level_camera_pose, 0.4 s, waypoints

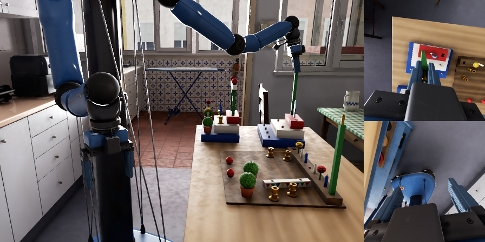R -182 330 654, 0 100 0, -83 0 -56, 94. L 568 146 1440, 22 98 -4, -16 0 -99, 13. Base. Camera 495, 0 27 96, 100 0 0
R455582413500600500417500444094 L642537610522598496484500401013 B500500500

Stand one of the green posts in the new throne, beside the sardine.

L642545610521598497484501401000
